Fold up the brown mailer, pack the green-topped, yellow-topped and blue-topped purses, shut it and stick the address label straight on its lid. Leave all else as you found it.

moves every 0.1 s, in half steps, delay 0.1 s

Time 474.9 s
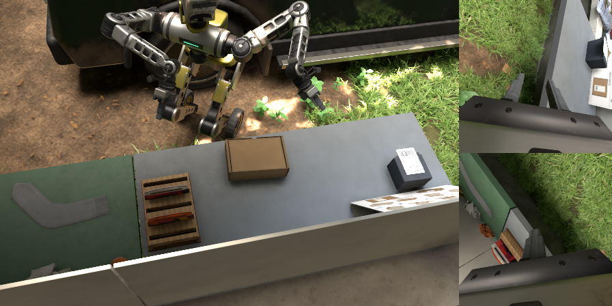C559 R440824483475575438528567569000e394770556 L617827509568565466520439423040e591786599

L550424451473494483500e529556469
L558442445473496486500e520530468
L566456438473498489500e516518463
L572472433474502490500
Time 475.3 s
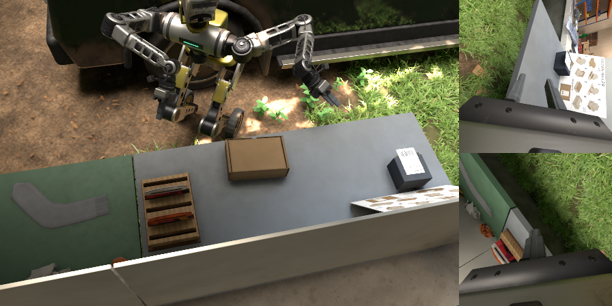C559 R440824483475575438528567569000e394769556 L629812498576549458516423439040e596795591

L579486430475506492495
L584496426475506495500
L586500425475508495500
L584502423475508495500
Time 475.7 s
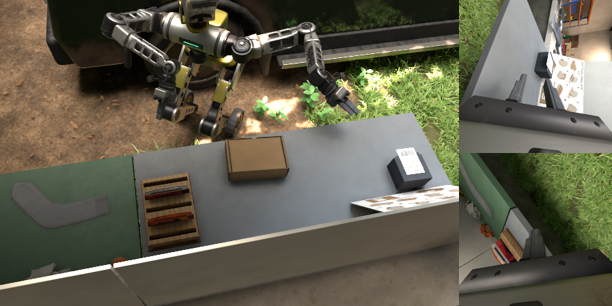C559 R440824483475575438528567569000e394769556 L644809485577539449512413452035e598798585

L586502425476508496495e510528437
L586502425478508495500e507528430
L584500426476508493500e504524419
L558500447483506496500
